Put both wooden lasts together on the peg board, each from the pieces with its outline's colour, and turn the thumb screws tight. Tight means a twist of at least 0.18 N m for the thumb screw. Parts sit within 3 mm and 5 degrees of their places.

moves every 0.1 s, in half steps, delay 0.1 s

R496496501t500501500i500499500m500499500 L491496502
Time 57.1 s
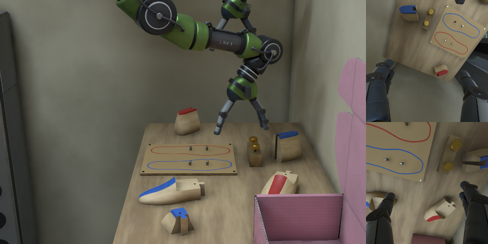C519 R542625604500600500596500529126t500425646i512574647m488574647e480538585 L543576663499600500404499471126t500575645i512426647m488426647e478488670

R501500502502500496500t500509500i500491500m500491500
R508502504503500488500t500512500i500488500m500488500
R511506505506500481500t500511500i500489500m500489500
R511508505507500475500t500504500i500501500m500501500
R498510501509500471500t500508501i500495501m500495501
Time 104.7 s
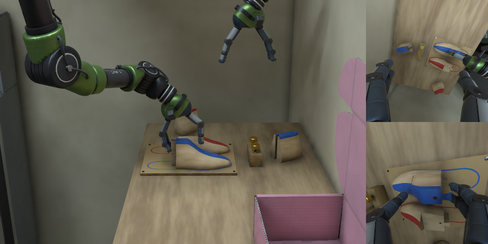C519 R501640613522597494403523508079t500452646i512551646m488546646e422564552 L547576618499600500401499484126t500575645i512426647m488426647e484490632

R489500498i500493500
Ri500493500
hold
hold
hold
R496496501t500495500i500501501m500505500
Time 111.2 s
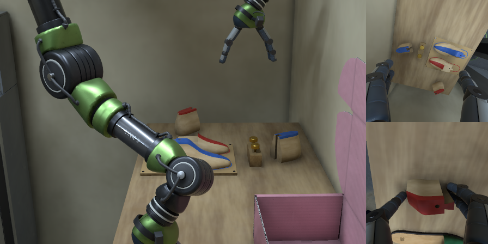C519 R484655467500600500598500521080t500451646i512547646m488548646e440558516 L548576618499600500401499484126t500575645i512426647m488426647e484489633

Rt500505500i500495500m500499500
Rt500499500i500495500
Rt500499500i500495500
Ri500495500
Ri500495500
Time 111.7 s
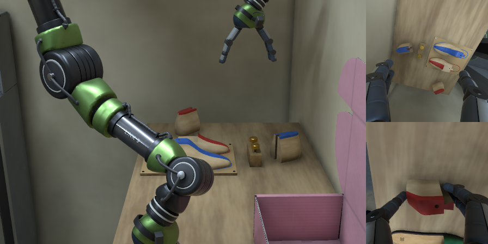C519 R484655467500600500598500521075t500452646i512540646m488548646e440558516 L548576618499600500401499484126t500575645i512426647m488426647e484489633

R498496501i500495500
Ri500495500
Ri500495500
R498498501i500495500
Ri500495500
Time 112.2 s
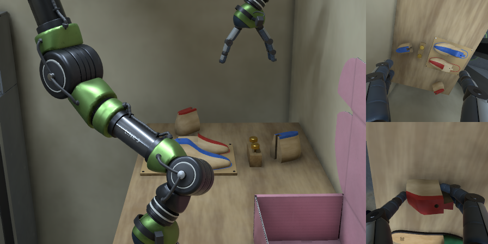C519 R484655467500600500598500521071t500452646i512532646m488548646e440558516 L548576618499600500401499484126t500575645i512426647m488426647e484489633

Ri500500501
Rt500511499i500494499m500492500
Rt500522497i500486496m500484499
Rt500529495i500480494m500478498
hold
Rt500528495i500477494m500475497
hold
R497496502
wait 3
R497488502
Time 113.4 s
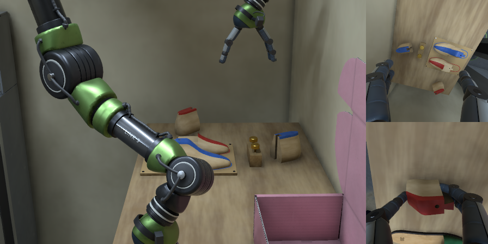C519 R484655467500600500598500521066t500455645i512531646m488546646e439558516 L548576618499600500401499484126t500575645i512426647m488426647e484489633

R497474502
R497446502
R498418504
R498390511500494500500
R498378521500486500500
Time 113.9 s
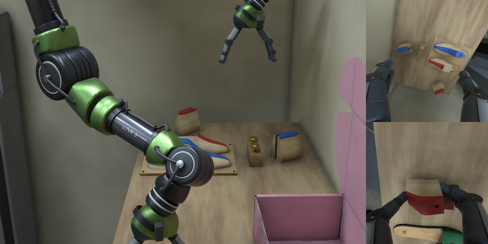C519 R484648467500600500598499521066t500455645i512531646m488546646e436560519 L548576617499600500401499484126t500575645i512426647m488426647e484489633

R500386547500464500500
R502408573500440500500
R503438599500414500500
R502462615498396501500
R503480622499386498500
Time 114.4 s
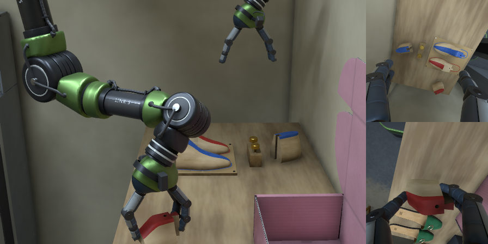C519 R484627479501600500584499554066t500455645i512531646m488546646e422565532 L548576618499600500401499484126t500575645i512426647m488426647e484490633

R505488625499382498500
R507494624499382498500
R507496628500384500500
R508498633502394499500
R507498638502408499500
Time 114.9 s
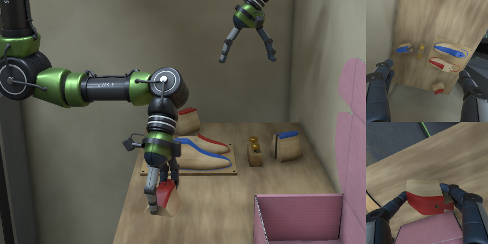C519 R486625502500600500525500597066t500455645i512531646m488546646e406565539 L547576618499600500401499484126t500575645i512426647m488426647e484490632

R508500646502424499500
R510500652502436499500
R510500656503444498500
R510500656503448498500
R509500657504450499500
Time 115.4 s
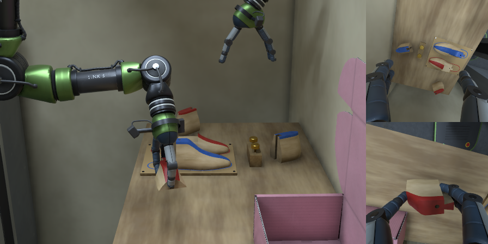C519 R488625531500600500470500595066t500455645i512531646m488546646e397564535 L547576618499600500401499484126t500575645i512426647m488426647e484490632

R508500660503452500500
R507500661503452500500
R507500661503452500500
R508498660504450499500
R510498659504450499500
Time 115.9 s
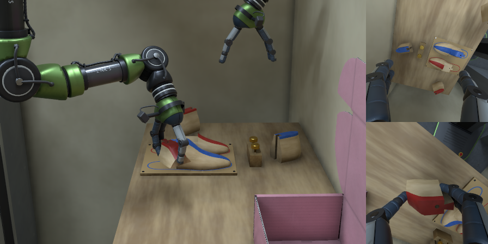C519 R490626562500600500439500579066t500455645i512531646m488546646e404565534 L548576618499600500401499484126t500575645i512426647m488426647e484490632

R510496659503452500500
R508498660503452500500
R508496660503452500500
R507496658503450500500
R510498659503450500500
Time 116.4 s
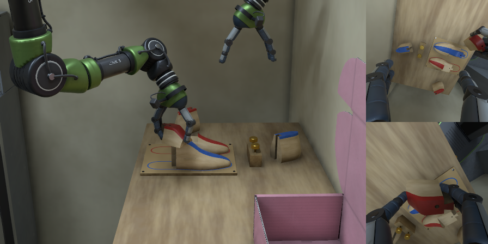C519 R492625594500600501415500553066t500455645i512531646m488546646e416565543 L548576618499600500401499484126t500575645i512426647m488426647e484490632

R509502657503450500500
R509510655503452500500
R509520647503454500500
R506538627503460500500
R504554601503468500500
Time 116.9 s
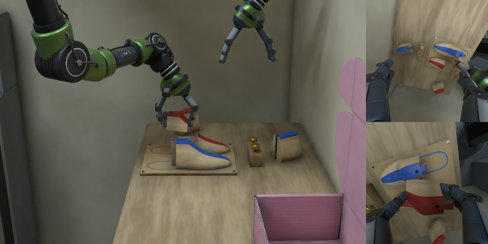C519 R495627626499600501402499521066t500455645i512531646m488546646e427561560 L548576618499600500401499484126t500575645i512426647m488426647e484490632

R501562566503478500500
R500558537
R501544514
R500528503
R499514498502500499500
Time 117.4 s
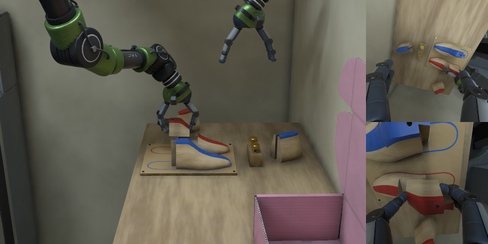C519 R496639640499600502400498505066t500455645i512531646m488546646e433556572 L548576618499600500401499484126t500575645i512426647m488426647e484489632

hold
hold
R497498500
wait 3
R499498498
hold
R499500496
hold
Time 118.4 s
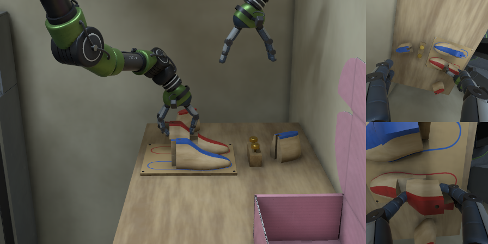C519 R496640640499600502400499505066t500455645i512531646m488546646e433556572 L548576618499600500401499484126t500575645i512426647m488426647e484489632

hold
hold
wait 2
R497500500500498500500
R497504500
R499508498
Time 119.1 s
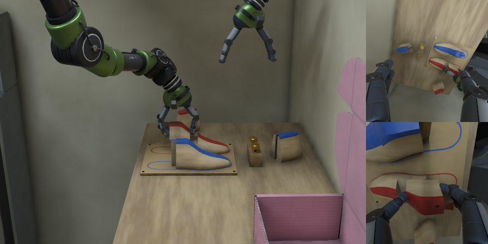C519 R496641640499600502400499505066t500455645i512531646m488546646e433556572 L548576618499600500401499484126t500575645i512426647m488426647e484489632

R499512498
R499512498
R497512500
R497510500
hold
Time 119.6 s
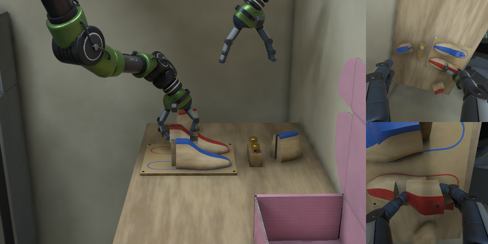C519 R496643640499600502400499504066t500455645i512531646m488546646e434556572 L548576618499600500401499484126t500575645i512426647m488426647e484489632

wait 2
Rt500523497i500482496m500481499
R499502498t500509500i500493499m500493500
Rt500499500i500501500m500501500
Rt500498500i500502500m500502500
R497498500499500496500t500497500i500503500m500503500
R496494501499498488500t500496500i500504500m500504500
R493486500499496476500
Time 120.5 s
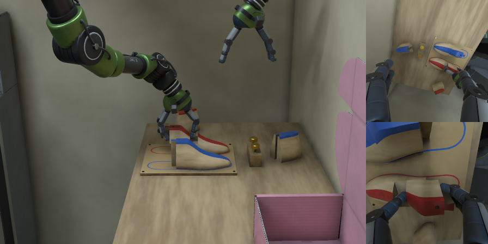C519 R496644640499600502400499504072t500452645i512533647m488549647e434555573 L548576618499600500401499484126t500575645i512426647m488426647e484490632

R491482502500496466500t500499500i500506500m500501500
R490482500500496466500t500502500i500511500m500497500
R493484500499496471500m500495500
R499490498499498481500t500502501m500496500
R507494500
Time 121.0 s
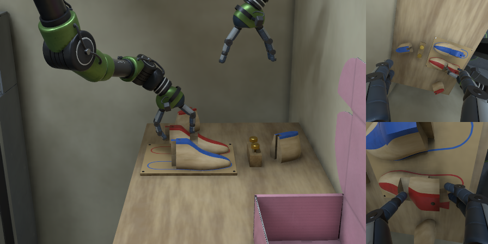C519 R495641640518598501402518502078t500451645i512544647m488549646e428558569 L547576618499600500401499484126t500575645i512426647m488426647e484489632

R514498499
R519498499
R519498499m500498500
R522498499
R519498499
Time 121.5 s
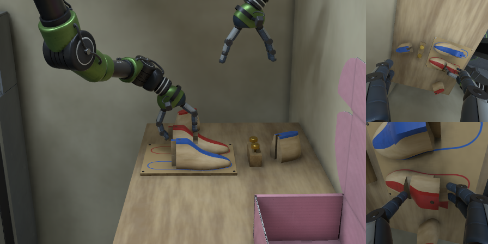C519 R498641640522597501403522501078t500452646i512546647m488547646e429558570 L548576618499600500401499484126t500575645i512426647m488426647e484490632

R519498499m500499500
R516498498
R513498498
R509500498m500499500
hold
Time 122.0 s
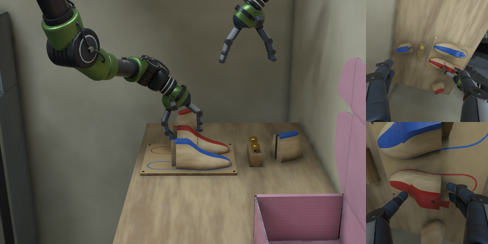C519 R502641640522597501403522501078t500452646i512546647m488549646e431557571 L548576618499600500401499484126t500575645i512426647m488426647e484489632

R497500500
R490498500m500494501
hold
Rm500494501
Rm500495500
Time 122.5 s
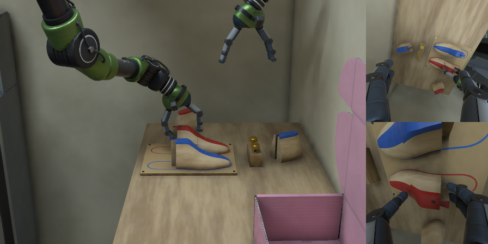C519 R501641640522597501403522501078t500452646i512546647m488548647e430557571 L548576618499600500401499484126t500575645i512426647m488426647e484490632

hold
hold
R504498499m500496500
R509498498
R513498498
R512498499
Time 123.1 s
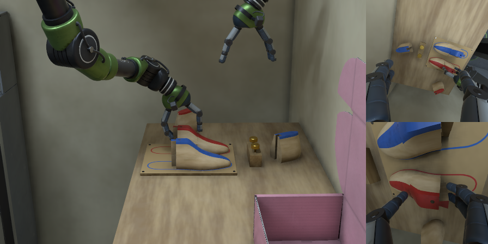C519 R502641640522597501403522501078t500452646i512546647m488548647e431557571 L547576618499600500401499484126t500575645i512426647m488426647e484490632

R510498500
Rm500491500
R498500501m500489500
R493500500
Rm500487501
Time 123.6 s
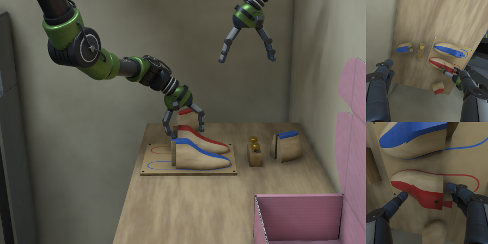C519 R503641640522598501402522501080t500452646i512546647m488552646e431556571 L547576618499600500401499484126t500575645i512426647m488426647e484490632

R496498501m500487501
hold
Rm500488500
R500498500
hold
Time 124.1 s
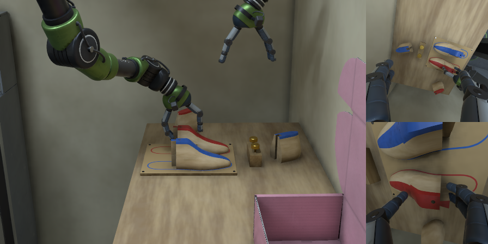C519 R502641639522598501402522501078t500452646i512546647m488547647e431557571 L547576618499600500401499484126t500575645i512426647m488426647e484490632

L497500502500498500500
Rm500488500 L501512514500492497500
L507532537504478495500
L514556567507462490500
L517580597509446486500e478590558
L513596622510434483500e468604571
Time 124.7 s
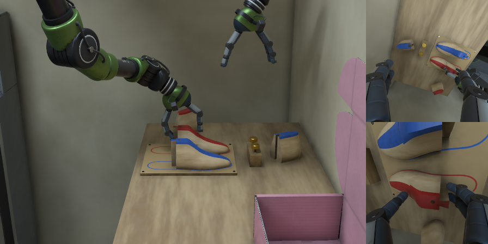C519 R502641639522598501402522501077t500452646i512546647m488547647e431557571 L549580623501600502403502474126t500575645i512426647m488426647e483496636

L501604633508424484500e455618578
L489600634508422484500
L477590624508424487500
L472574605505434489500
L472554577502448493500
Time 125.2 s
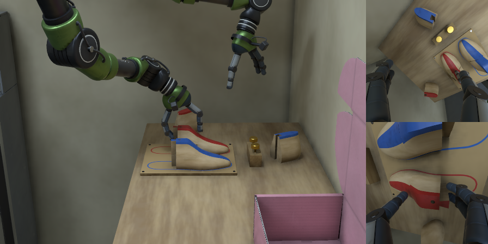C519 R502641640522598501402522501077t500452646i512546647m488547647e431557571 L550600649508599511429514431126t500575645i512426647m488426647e474519650

L480534547501468494500
L488516524502484496500
L493506508502494499500
Rm500488499
hold
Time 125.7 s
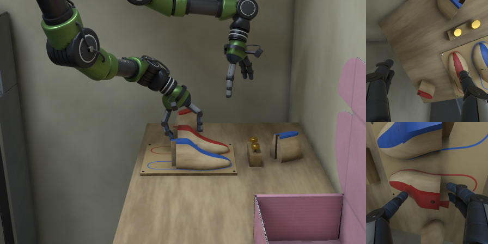C519 R502641640522598501402522501077t500452646i512546647m488547647e431557571 L546608660509599514448517416126t500575645i512426647m488426647e467528655

hold
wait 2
L496496495
Rm500489500
hold
hold
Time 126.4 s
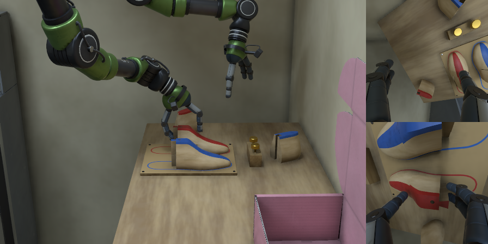C519 R502641640522598501402522501077t500452646i512546647m488546646e431557571 L546608659508599515448517416126t500575645i512426647m488426647e467529655

hold
R500494500t500496500i500505500m500494501 L490500503500494500500t500494500i500506500m500506500
R497490500m500495501 L481506511498486501500t500488500i500512500m500512500
R496482501m500495501 L460518527496466501500t500488500i500512500m500512500
R497472500m500495500 L438528543494446502500t500489500i500511500m500511500
R500444493m500496500 L413540561491426502500t500489500i500511500m500511500
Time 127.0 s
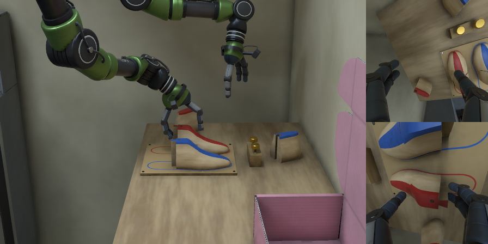C519 R501639640522597501403522501083t500449646i512551647m488547647e430557570 L543610662506599514458515411108t500563646i512438647m488438647e464532656

R504420482501502502500m500497500 L396548574488410501500t500489500i500511500m500511500
R516406454501508504500m500498500 L386554581487402499500t500498500i500501500m500501500
R529410422500514510500m500501500 L383556584487398499500t500489500i500508500m500508500
R543434386501520514500m500503500 L384556582488398497500t500499500i500500499m500500499
R552458365500524517500m500505500 L391556578488402497500t500490500i500508500m500508500
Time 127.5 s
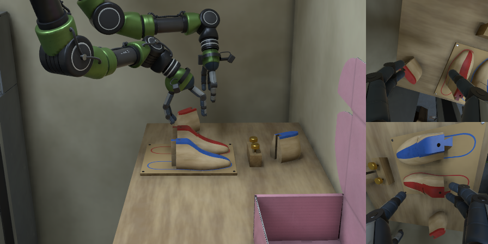C519 R505624632519598501402519506083t500448646i512551647m488546647e428560563 L521620678498600507520507402083t500550646i512449647m488449647e440551662

R557480351501526519500 L402552567491412494500t500501500i500501500m500501500
R559490350503528520500m500503499 L420546554494428495500t500492499i500506500m500506500
R555496355503528520500 L444534536496448495500t500503500i500499500m500499500
R549498367503526518500 L467524522498468497500
R538500396501520512500 L483514510t500505500
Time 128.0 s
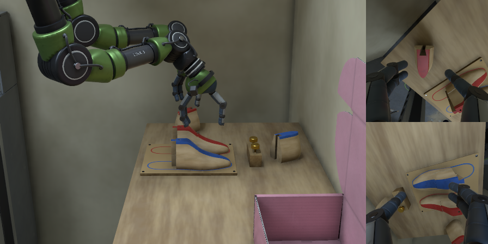C519 R516620603505600500403505525085t500448646i512551647m488551646e429562553 L505630690500600500568500427076t500546646i512453647m488453647e419560661

R526500427500514507500
R512498459
hold
hold
hold
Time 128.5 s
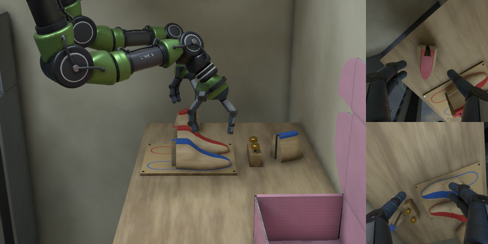C519 R520620591501600501405500532085t500448646i512551647m488551646e430562550 L503631691500600499571499430081t500550646i512452647m488452647e417561660

hold
L499506498
L497518500
L497538500500498500500
L497558500
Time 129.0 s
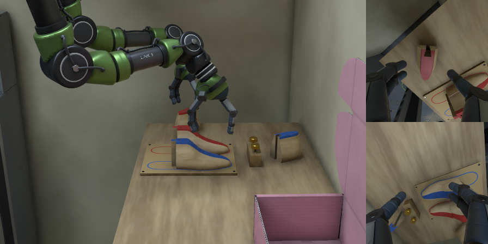C519 R520620591501600500405501532085t500448646i512551647m488551646e430562550 L503633691500600500571500429081t500550646i512452647m488452647e417561660

L497576500
L498586501
L497582500
L497570500
L496548498502500499500
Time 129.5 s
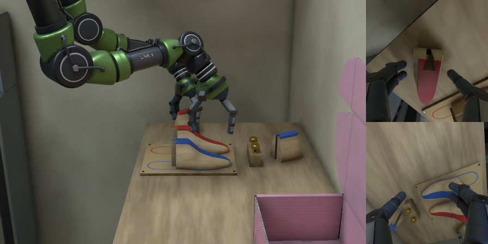C519 R520620591501600500405501532085t500448646i512551647m488551646e430562550 L503649691500600499571500430081t500550646i512452647m488452647e421559663

L496530498
hold
hold
L499500498
hold
hold
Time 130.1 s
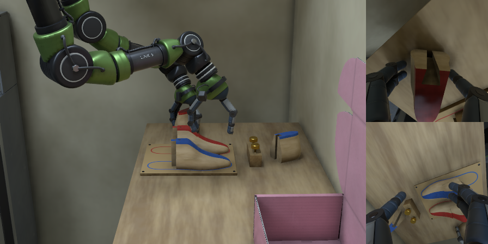C519 R520620591501600500405501532085t500448646i512551647m488551646e430562550 L503654691500600500571500430081t500550646i512452647m488452647e424558664

hold
L499498498t500496500i500505500m500505500
L499498498500502500500
Lt500496500
Lt500495500i500505500m500505500
Lt500495500i500505500m500505500
Lt500495500i500505500m500505500
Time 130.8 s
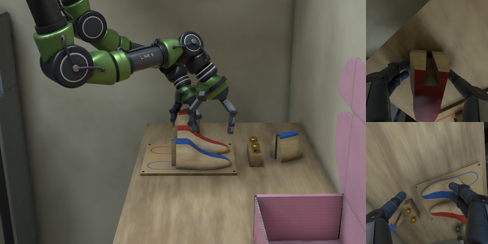C519 R520620591501600500405501532085t500448646i512551647m488551646e430562550 L503654691500600500571500429071t500545646i512457647m488457647e424558665

Lt500495500i500505500m500505500
L499498498t500495500i500505500m500505500
Lt500495500i500505500m500505500
Lt500500499i500501500m500505500
Lt500499500m500501500
Lt500489498i500508499m500508499
Lt500478495i500516497m500515497
Lt500472492i500521495m500520495
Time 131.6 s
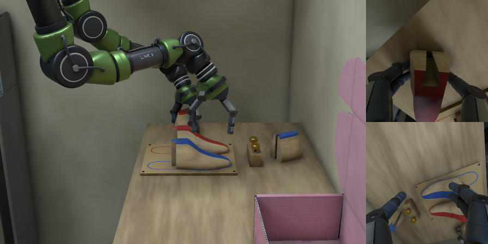C519 R520620591501600500405501532085t500448646i512551647m488551646e430562550 L503655691500600500571500429056t500538645i512464647m488465647e424558665

L499492498i500521495m500520495
L497484500t500474493i500523495m500522495
L497462500
L497434500
L496404495
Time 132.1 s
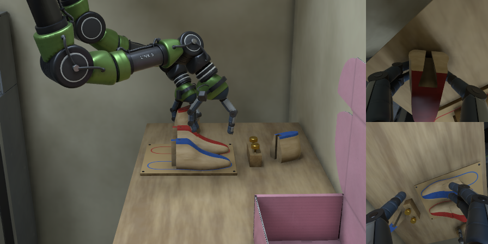C519 R520620591501600500405501532085t500448646i512551647m488551646e430562550 L503651691500600500571500429054t500536645i512464647m488465647e423558664

L493380488500504500500
L485378466500512500500
L476390436500526500500
L463416406500542500500
L454444380500558500500
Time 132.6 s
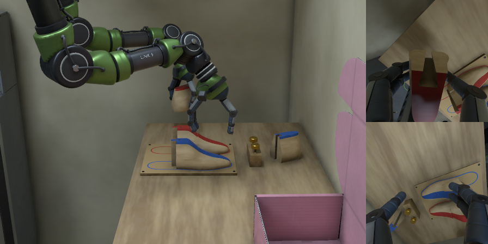C519 R520620591501600500405501532085t500448646i512551647m488551646e430562550 L501630685501600500565499424054t500536645i512464647m488465647e414562658

R499498498501500502500 L448470365498568501500
L446486356498572501500
L446498356498572501500
R499500498500500500500 L450506363498568501500
L455512382498560501500
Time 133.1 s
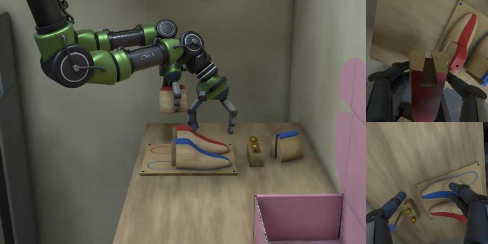C519 R520620591500600501405500532085t500448646i512551647m488551646e430562550 L491625658501600500523500403054t500536645i512464647m488465647e405564650

L464518407498546501500
L476520436498532501500
L486518463
L491512482
L496506491499504498500
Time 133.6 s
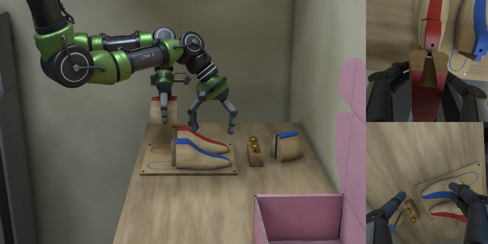C519 R520620591500600501405500532085t500448646i512551647m488551646e430562550 L485628643500600500497500400054t500536645i512464647m488465647e401565647

hold
R497498500
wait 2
L499500498501500502500
L498504497
L498506497504500502500
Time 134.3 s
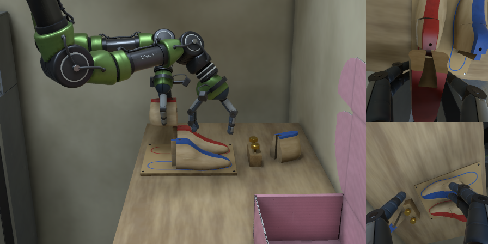C519 R520620591500600501405500532085t500448646i512551647m488551646e430562550 L485629642500600500496500400054t500536645i512464647m488465647e400565647

L496506495
L498502497503502500500
hold
hold
hold
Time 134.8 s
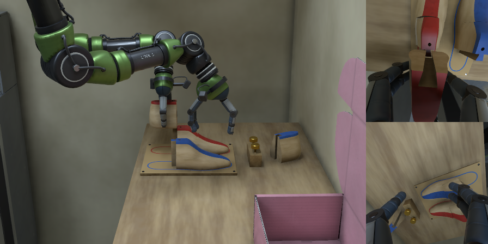C519 R520620591500600501405500532085t500448646i512551647m488551646e430562550 L485630641499600501495501400054t500536645i512464647m488465647e401565647

hold
hold
hold
L498500501
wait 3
L499496498
hold
hold
L497496500503498500500
L497498500
